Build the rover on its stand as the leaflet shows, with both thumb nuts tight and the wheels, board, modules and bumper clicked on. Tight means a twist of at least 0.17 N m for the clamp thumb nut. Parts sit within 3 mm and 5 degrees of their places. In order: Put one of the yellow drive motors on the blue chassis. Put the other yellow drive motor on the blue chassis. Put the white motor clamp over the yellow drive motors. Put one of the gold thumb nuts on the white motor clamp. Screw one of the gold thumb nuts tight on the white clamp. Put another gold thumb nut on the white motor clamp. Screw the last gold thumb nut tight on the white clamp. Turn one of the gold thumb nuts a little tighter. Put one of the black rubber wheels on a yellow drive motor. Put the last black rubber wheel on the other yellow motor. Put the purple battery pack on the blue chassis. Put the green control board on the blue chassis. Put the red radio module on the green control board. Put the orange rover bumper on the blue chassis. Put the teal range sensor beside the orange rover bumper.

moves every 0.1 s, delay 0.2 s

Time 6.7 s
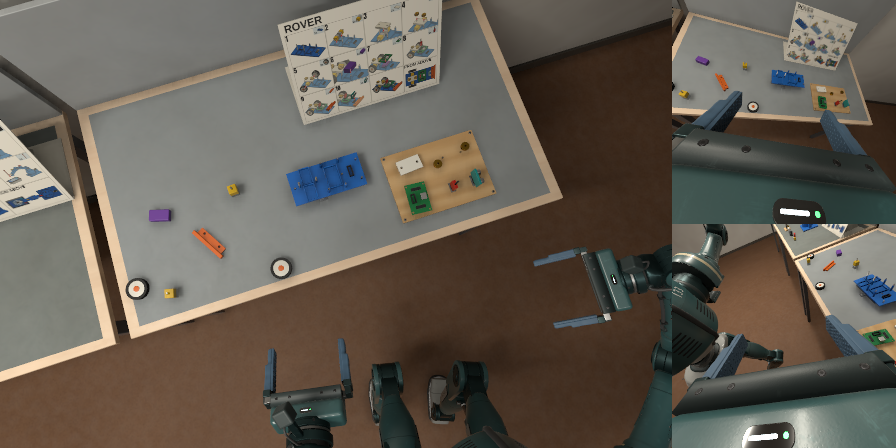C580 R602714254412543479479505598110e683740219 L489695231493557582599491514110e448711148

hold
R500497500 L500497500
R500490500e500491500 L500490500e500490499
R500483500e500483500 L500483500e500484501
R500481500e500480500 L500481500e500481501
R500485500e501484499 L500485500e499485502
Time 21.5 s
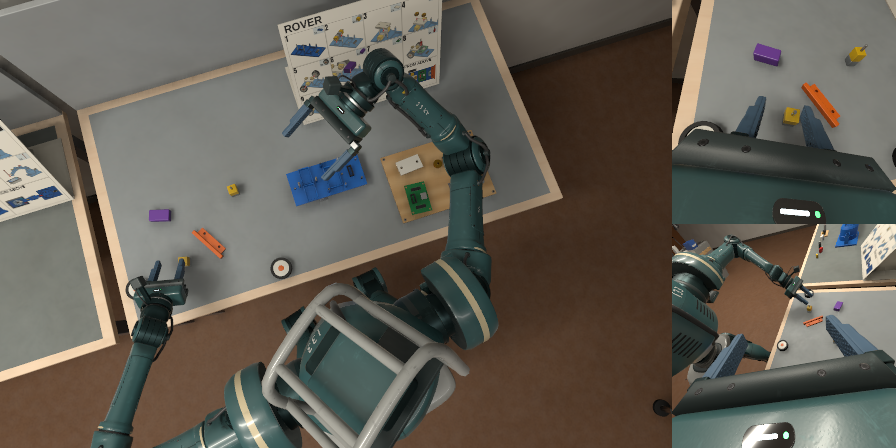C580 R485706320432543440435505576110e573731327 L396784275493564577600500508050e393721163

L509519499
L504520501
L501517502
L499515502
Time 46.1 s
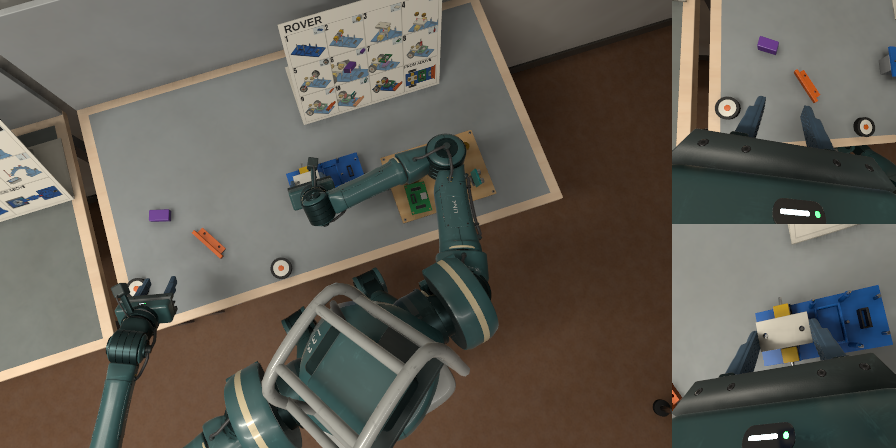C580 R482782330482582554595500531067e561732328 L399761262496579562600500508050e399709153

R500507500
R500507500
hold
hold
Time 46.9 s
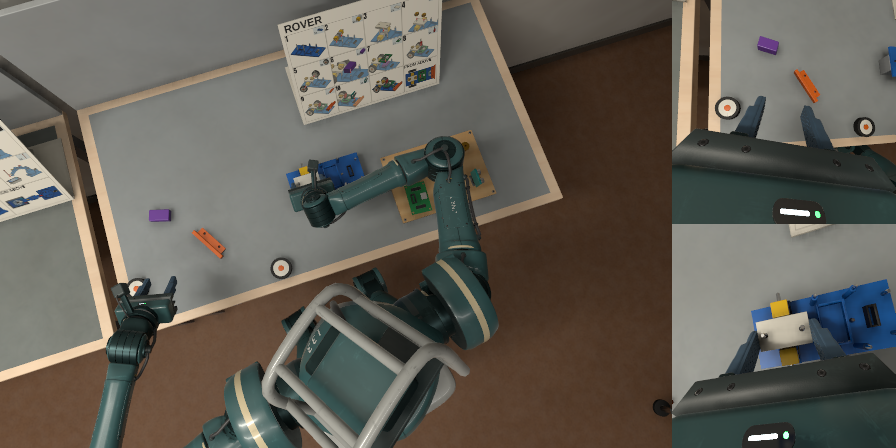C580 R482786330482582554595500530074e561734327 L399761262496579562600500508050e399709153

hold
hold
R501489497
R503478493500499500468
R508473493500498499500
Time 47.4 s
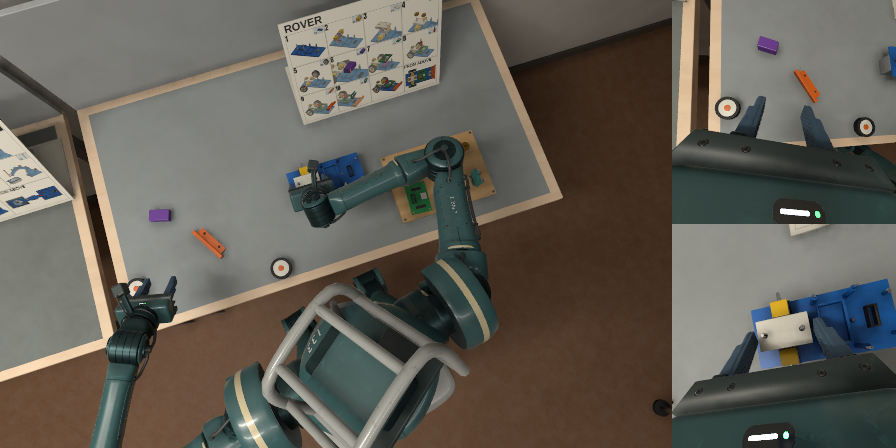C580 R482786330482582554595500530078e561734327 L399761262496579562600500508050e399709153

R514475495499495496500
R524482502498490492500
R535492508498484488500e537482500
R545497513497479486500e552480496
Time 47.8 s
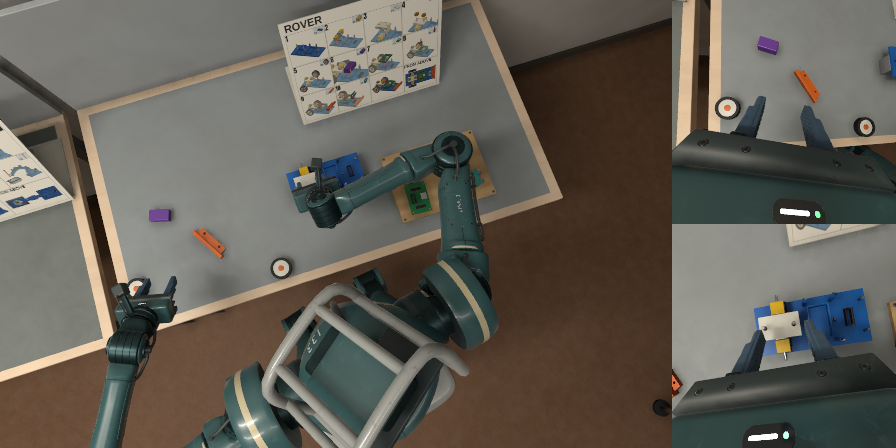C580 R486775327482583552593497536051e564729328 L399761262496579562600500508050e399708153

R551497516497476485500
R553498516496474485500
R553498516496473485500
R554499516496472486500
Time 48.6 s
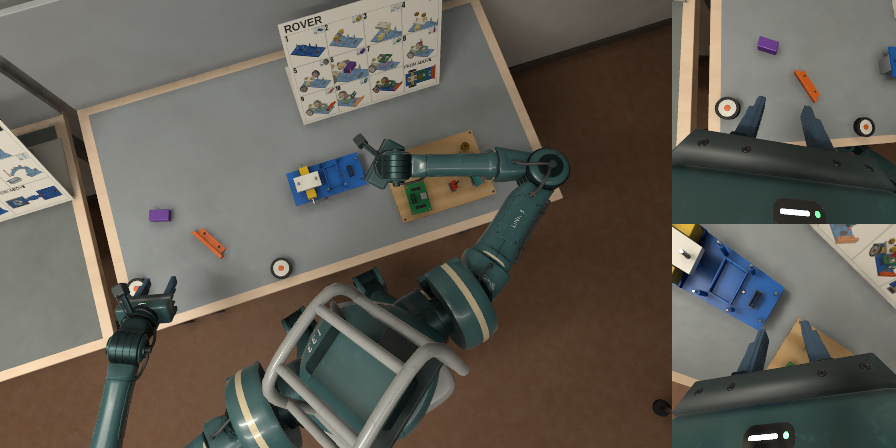C580 R529773340488594532539475588046e608718315 L399761262496579562600500508050e399709153

R554508517495471489500
R554509517495471490500
R553511516495471491500
R553512516495471492500
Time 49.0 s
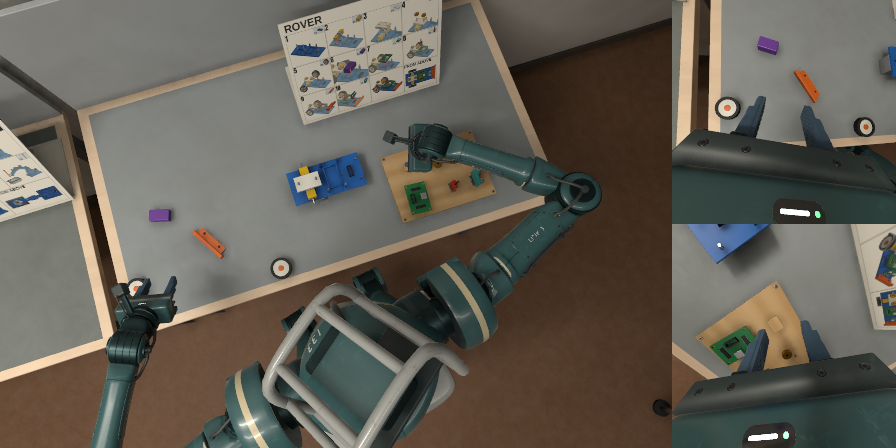C580 R552776347492598521496479598046e622718303 L399761262496579562600500508050e399709153

R552513516494471493500
R551513515494471494500
R549513514494472495500
R543512513494476496500
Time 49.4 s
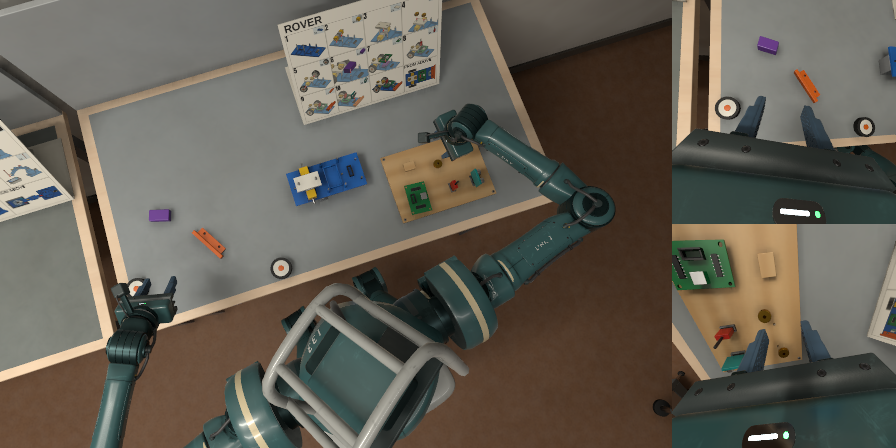C580 R575781354496599509454490588046e628717295 L399761262496579562600500508050e399709153

R534512510495481497500
R521515506497488498500
R511518503499494499500
R503513501
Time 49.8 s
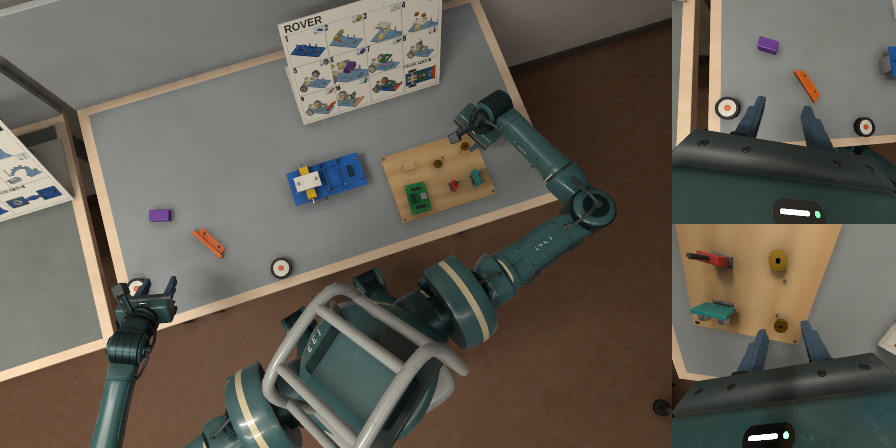C580 R592786359499600501428499570046e629718294 L399761262496579562600500508050e399709153

R501505500500499499500
hold
hold
R501506501
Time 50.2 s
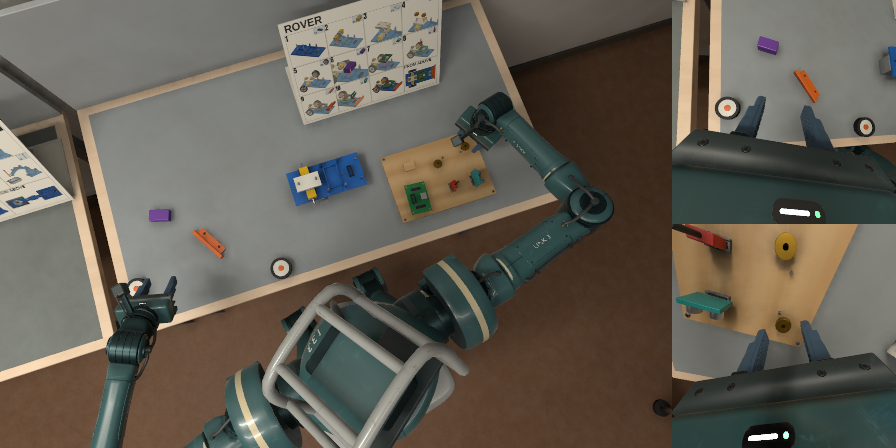C580 R593791359500600500426500567046e628718295 L399761262496579562600500508050e399709153

R502512502
R502514501
R502513500500501501500
R501512500
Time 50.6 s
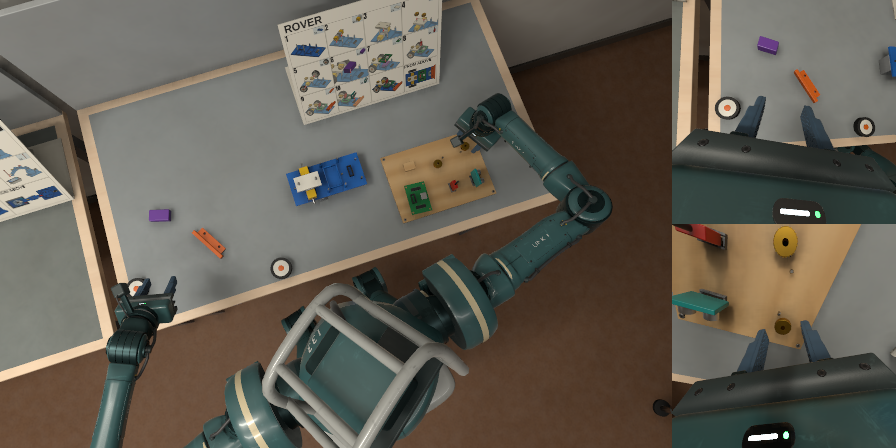C580 R594794360500600500426500567046e628718296 L399761262496579562600500508050e399709153

R500511500
R499507500
hold
R500500500
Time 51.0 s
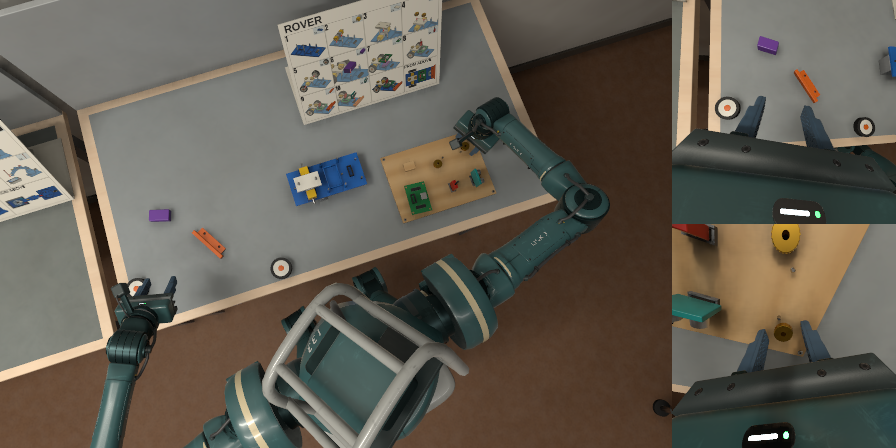C580 R594799360500600500426500567046e627719297 L399761262496579562600500508050e399709153

R500500500500500500460
R500500500500500500460
R500500500500500500460
R500500500500500500467
hold
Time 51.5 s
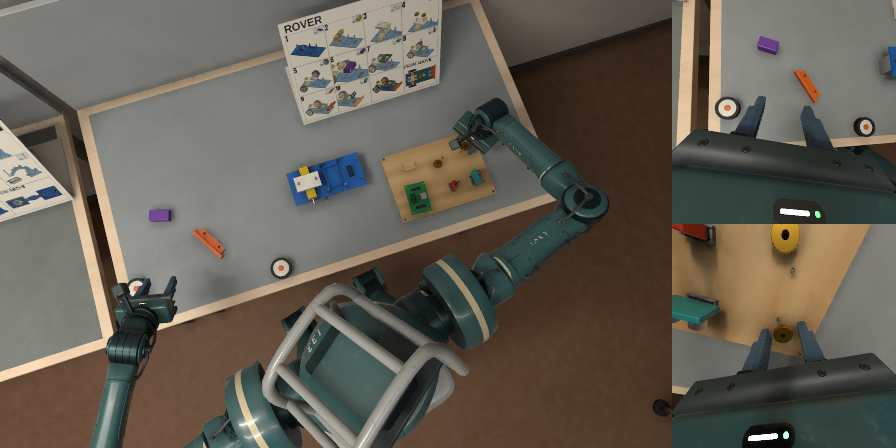C580 R594799360500600500426500567033e627719297 L399761262496579562600500508050e399709153

hold
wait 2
R500489500
R499477500500499500500
R495472499500497500500
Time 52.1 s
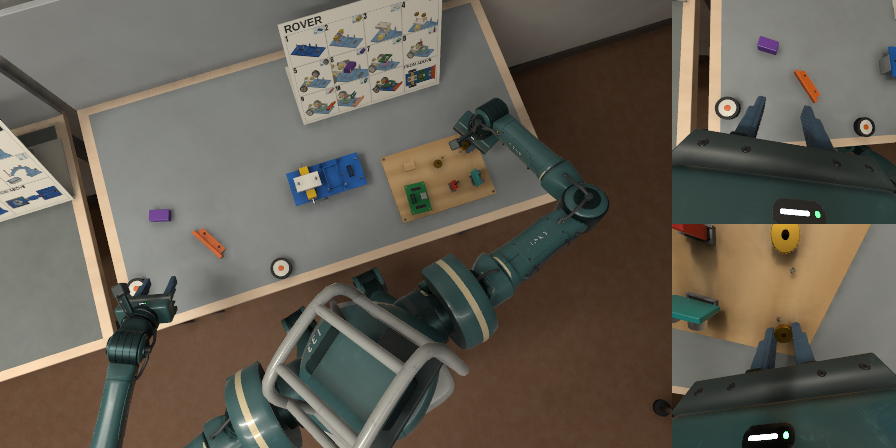C580 R594799360499600500426500567022e627719297 L399761262496579562600500508050e399709153

R489474497500493500500
R477481494500487500500
R466488491500481500500
R456492488500475500500
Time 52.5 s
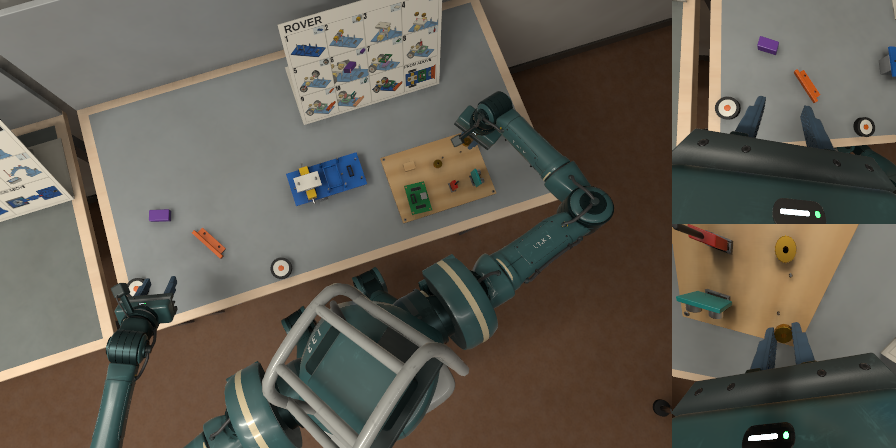C580 R592789359499600500423499563022e628718295 L399761262496579562600500508050e399709153

R450492487500472500500
R448492486500471500500
R447492487500471500500
R448492486499471500500
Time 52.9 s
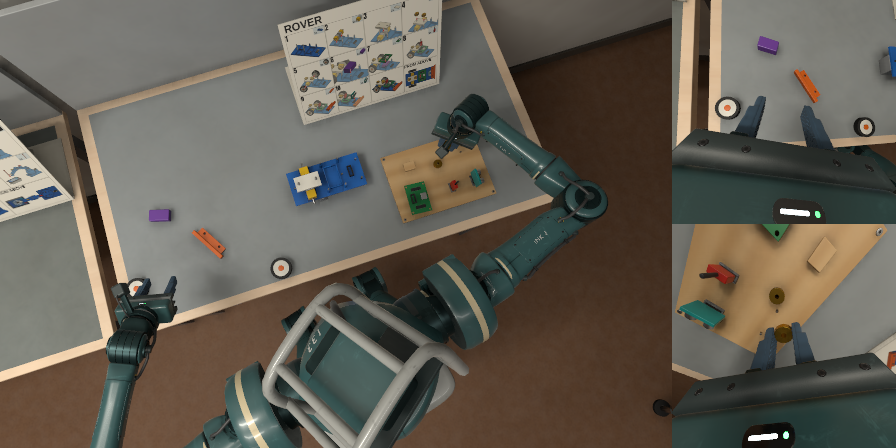C580 R574784354500600500406500534022e625719299 L399761262496579561600500508050e399709153

R448491486499471500500e474500526
R447491486500470501500
R447492486500470501500
R448493486500471500500
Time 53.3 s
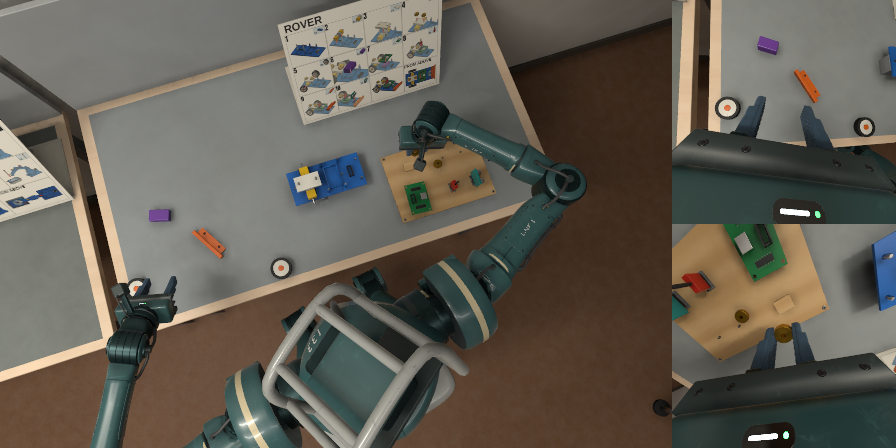C580 R552781348500600500400500491022e615720309 L399761262496579561600500508050e399709153

R448492487500471500500
R448491487500471500500
R448491487500471501500
R448492486500470501500e456495517
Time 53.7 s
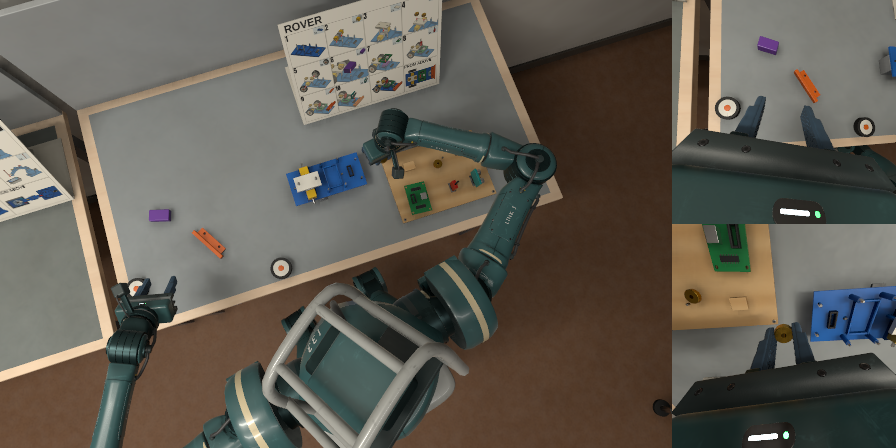C580 R529777342500600500414500449022e601721320 L399761262496579561600500508050e399709153

R448492486500471501500
R449492487500472500500
R453493488500474500500
R461498490500478501500
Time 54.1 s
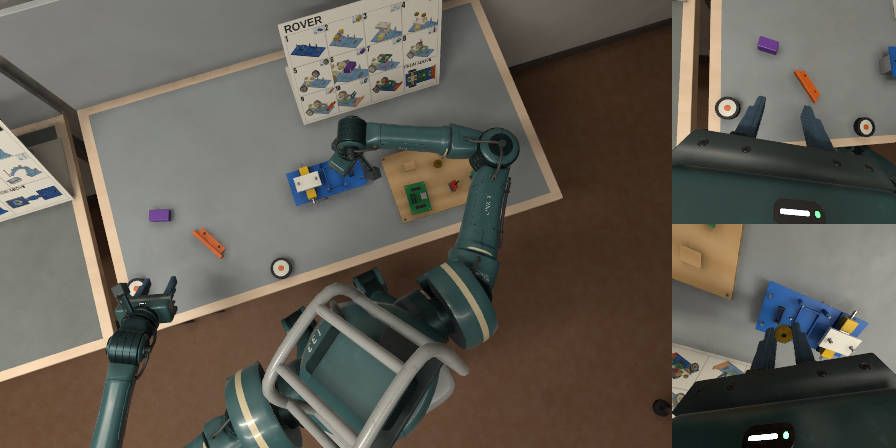C580 R507774337500600500444500417022e581719327 L399761262496579561600500508050e399709153

R470504492500483501500
R482512495500490500500
R492517498500496500500
R498513500
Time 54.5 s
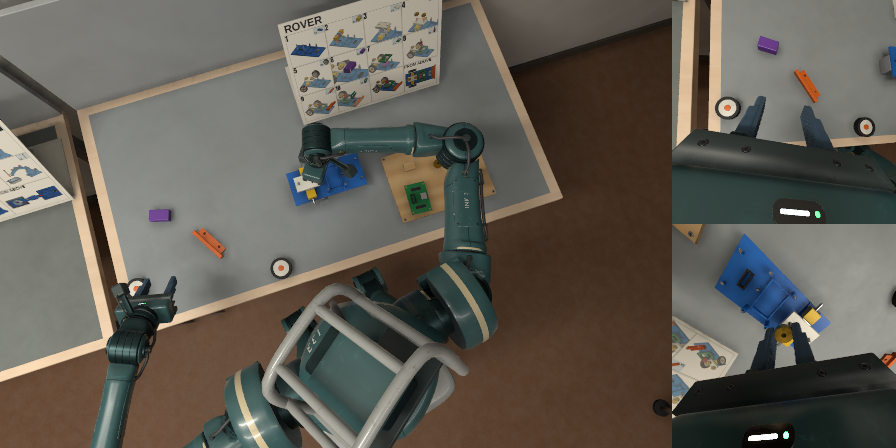C580 R489773332500600500474500404022e565720330 L399761262496579561600500508050e399709153

R500505500
hold
hold
R500503500500499500500
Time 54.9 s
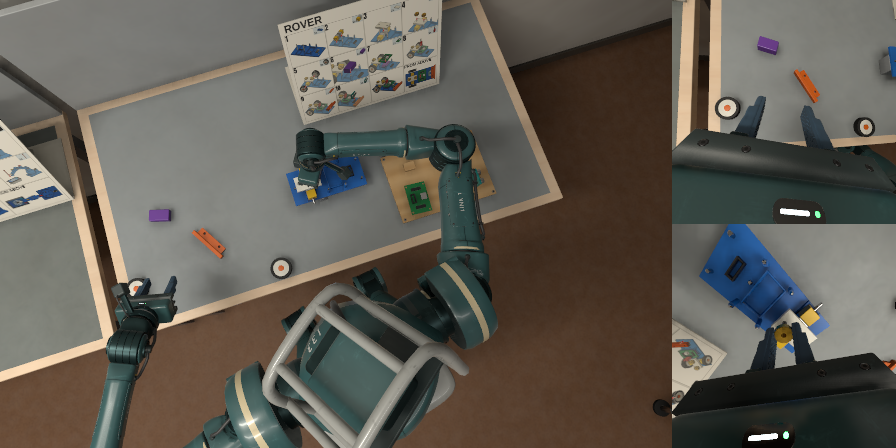C580 R487778332500600500477500403022e563722329 L399761262496579562600500508050e399709153

R500506500
R500507499
R500507499500500499500
R500507499
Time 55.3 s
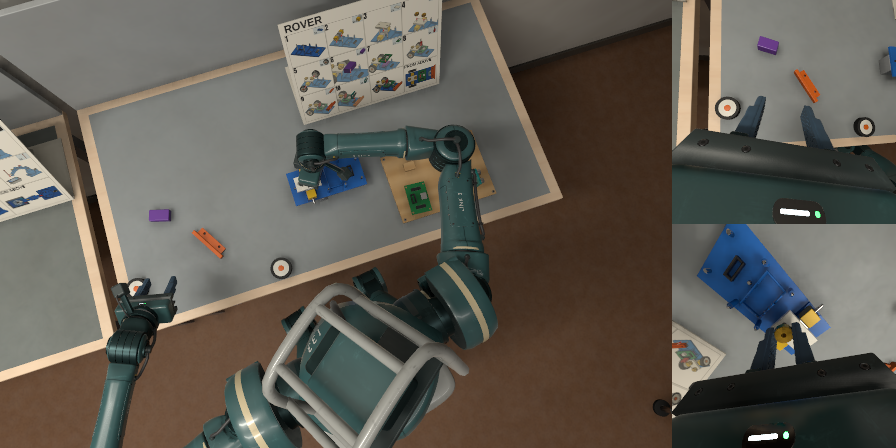C580 R487779332500600500478500402022e563722329 L399761262496579562600500508050e399709153

R500507500
hold
hold
hold
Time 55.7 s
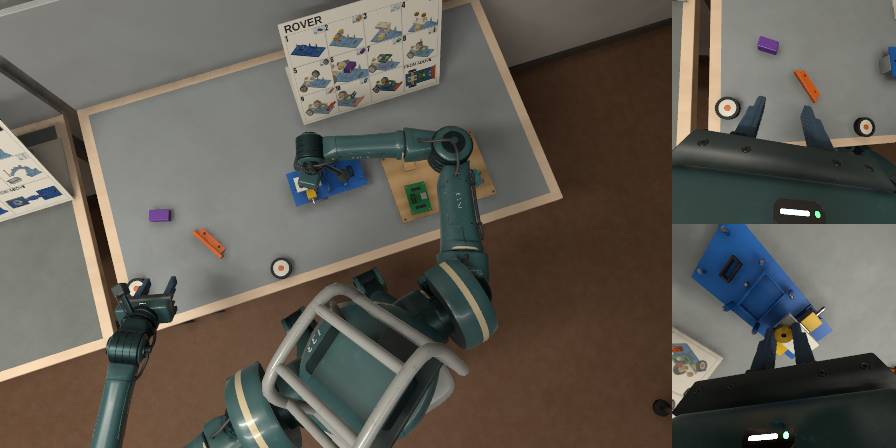C580 R487782331501600500478500402022e562724329 L399761262496579562600500508050e399709153

R500501500500523500500
R500501500501546500500
R500501500501556500500
R500501500501556500500
R500500500500556500500
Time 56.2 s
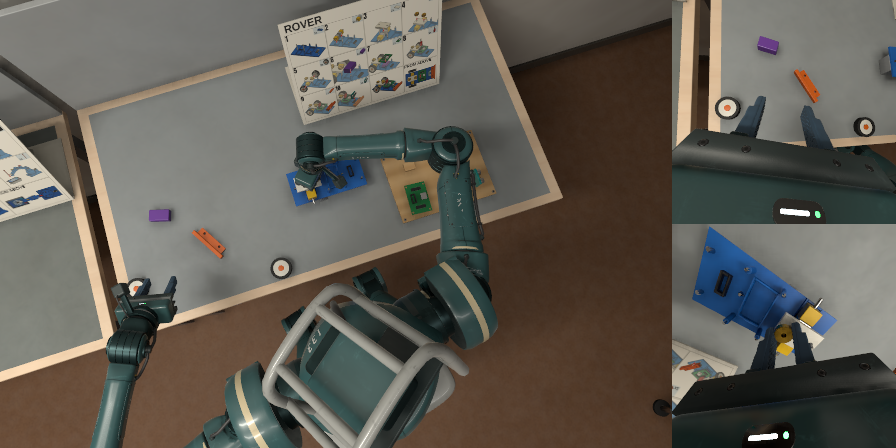C580 R487782331501600500448500415022e562724329 L399761262496579562600500508050e399709153

R500500500500557499500
R500500500501557499500
R499500499501556499500
R499500499501556500500
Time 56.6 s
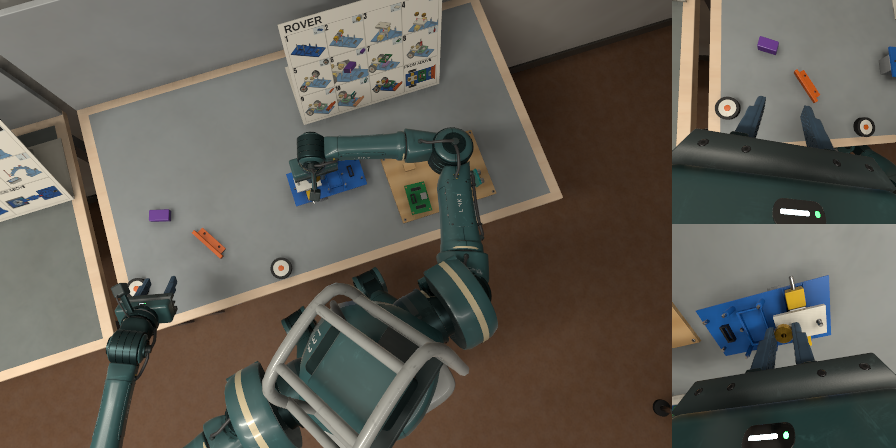C580 R488782332501600500402501481022e562726329 L399761262496579561600500508050e399709153

R499500499500557500500e500500500
R499500500500557500500
R498500500501556500500
R498500500501556500500
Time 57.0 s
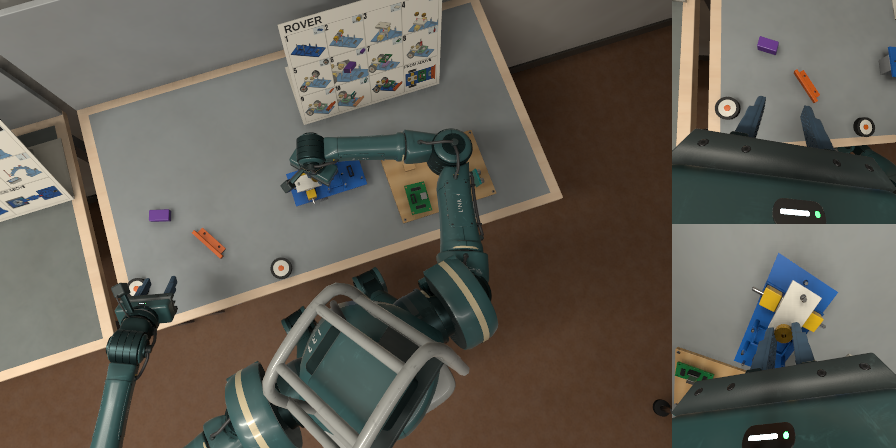C580 R488782331501600500420501560022e562727329 L399761262496579561600500508050e399709153

R498500500501557500500
R498500500501557500500
R499500501501557500500
R499500501501557500500
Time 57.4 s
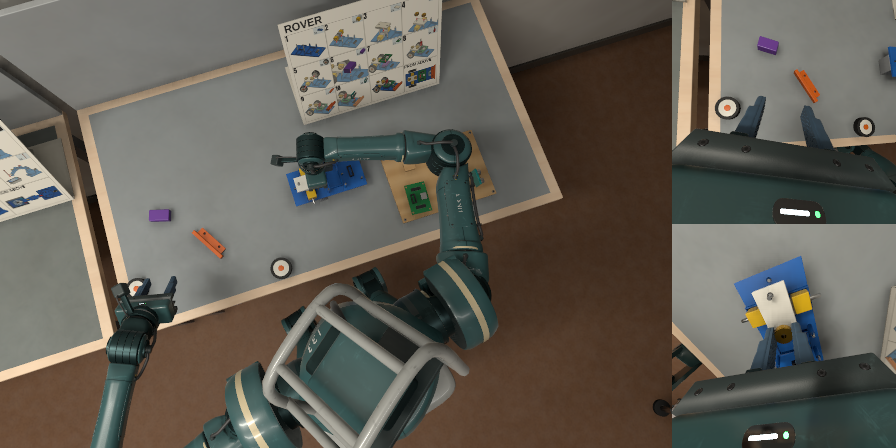C580 R488782331501600500490500600022e562728329 L399761262496579562600500508050e399709153

R499500501501557500500
R499500501501556500500
R499500501501556499500
R499500501501557499500
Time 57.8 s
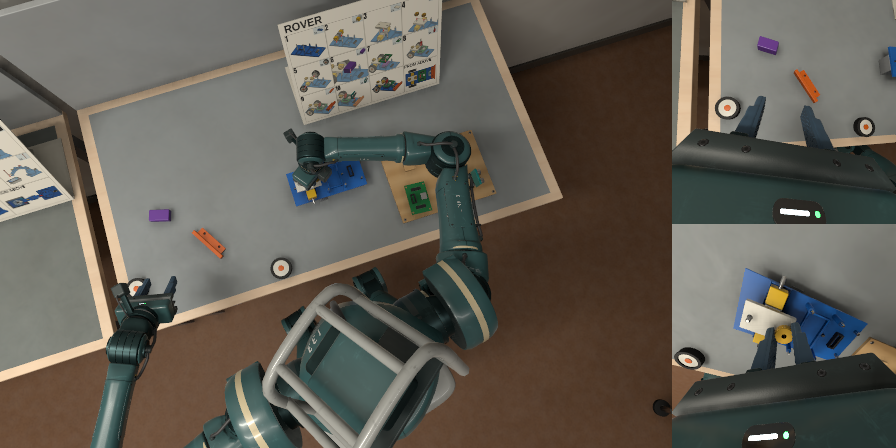C580 R488782331501600499567500574021e562730328 L399761262496579562600500508050e399709153

R499500500501557499500
R499500500501557499500
R499500500501556499500
R499500500501556499500
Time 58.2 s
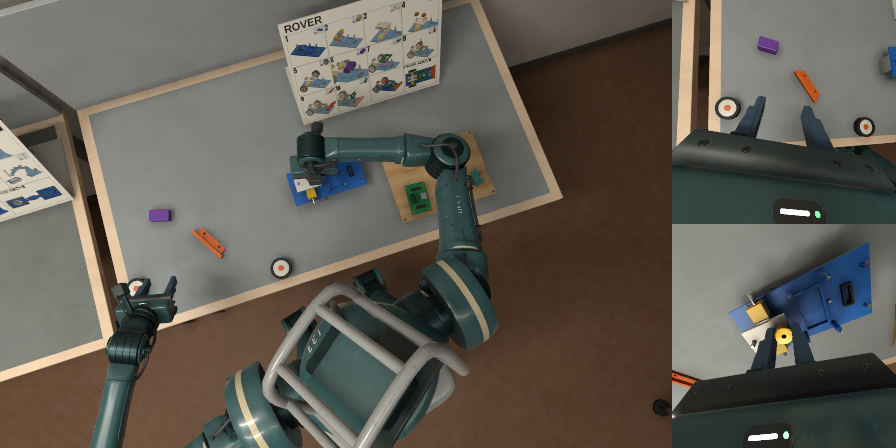C580 R488782331500600499600500500021e562732328 L399761262496579562600500508050e399709153

R499500500501557500500e499501500
R499500500500557500500
R499500500500553500500
R499500500500533500500
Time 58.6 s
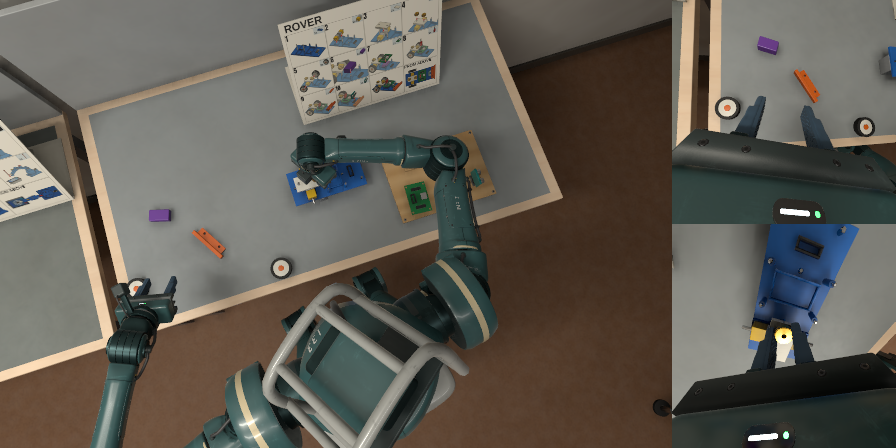C580 R488782331501600500567500426021e562734328 L399761262496579561600500508050e399709153

R499500500500512500500
hold
hold
R499500500500500500510
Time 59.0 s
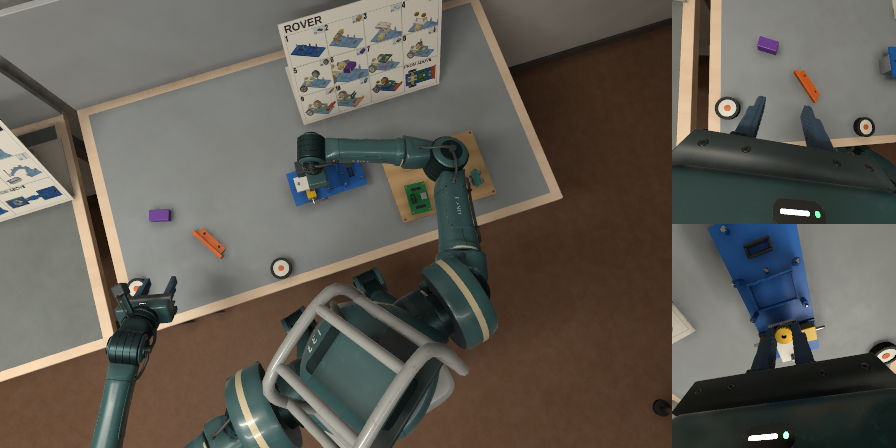C580 R488782331500600500523499403021e562735328 L399761262496579562600500508050e399709153

hold
hold
hold
R500500501500496500500
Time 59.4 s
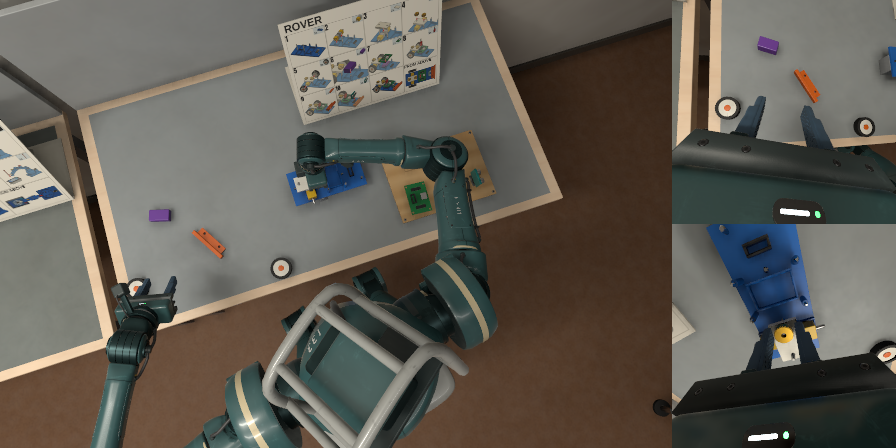C580 R487782331500600500523500403031e562735328 L399761262496579562600500508050e399709153

R500500501500476500500
R500500500500456500500
R500500500500446500500
R501500500499443500500
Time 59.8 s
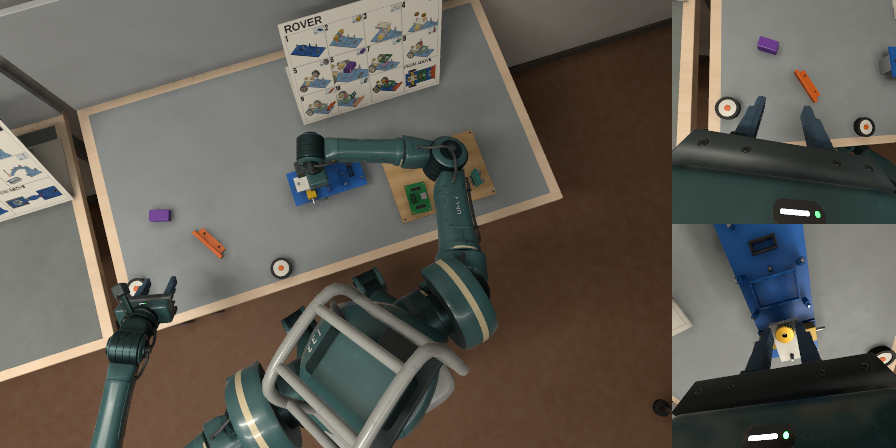C580 R487782331501600500545499411031e562734328 L399761262496579562600500508050e399709153

R501500500499443500500
R500500500499444501500
R500500500500443501500
R500499500500443501500
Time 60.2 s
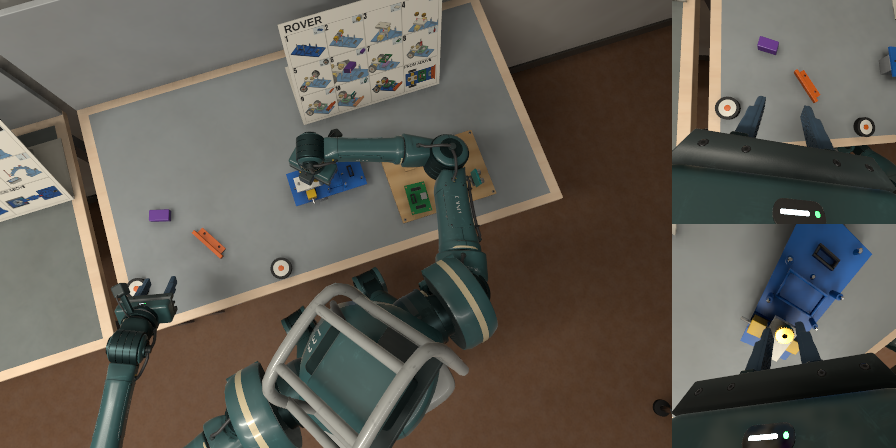C580 R488782331501600499593499463031e562732328 L399761262496579562600500508050e399709153

R500499500500443500500
R500500500499443500500
R500501500499443500500
R500500500499444501500
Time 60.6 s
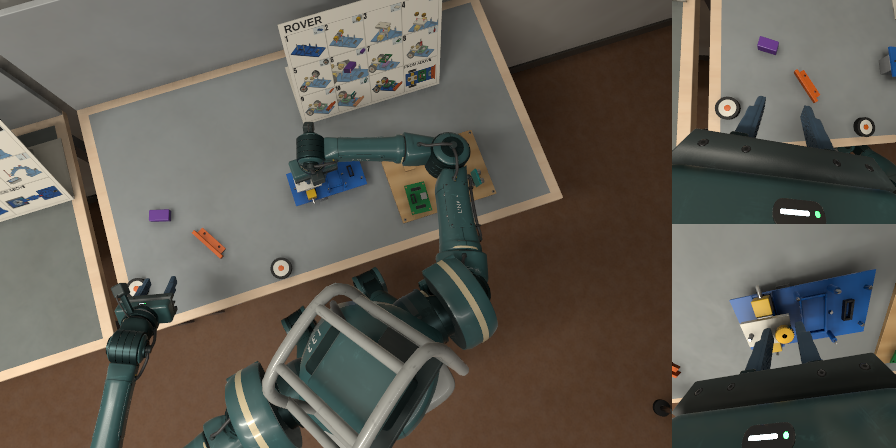C580 R488782331501600500590499544031e562730328 L399761262496579562600500508050e399709153

R500500500499443501500
R500500500500443500500
R500500500500443500500
R500500500499444501500
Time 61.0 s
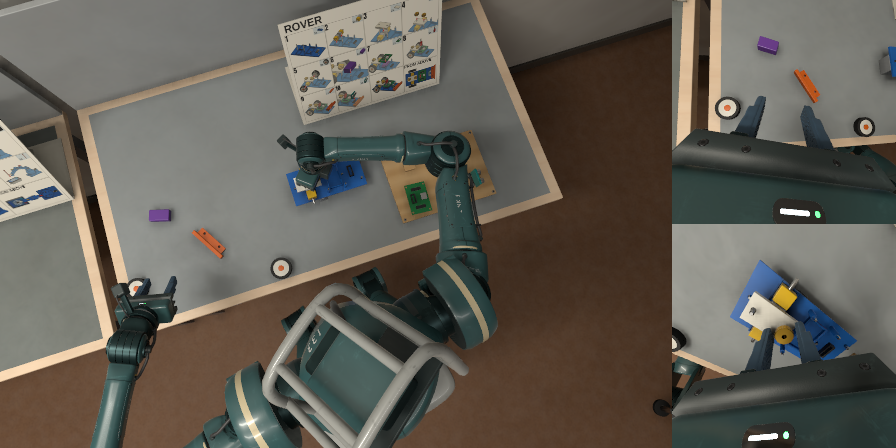C580 R488782331501600500528500596031e562729329 L399761262496579562600500508050e399709153

R500500500499444501500
R500500500500443500500e500492501
R500500500500443500500
R500500500499443500500
